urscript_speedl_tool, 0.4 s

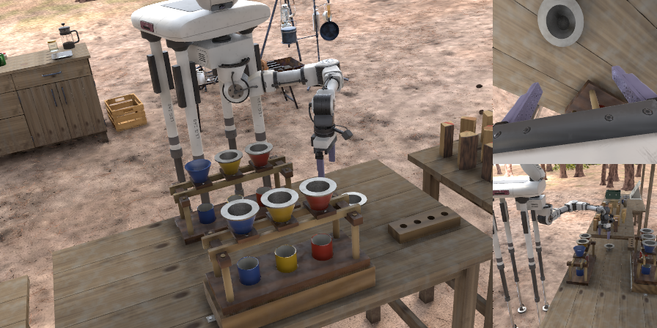R 174 833 1588, 0 100 1, -42 1 -91, 110. Base. Camera 1010, -5 45 89, 99 12 0

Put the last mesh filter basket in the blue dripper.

speedl(in_tool([0.143, -0.024, 0.140, 0.00, 0.00, 0.00]), a=5)
rq_move(1)
set_base([0.000, 0.000, 0.000])
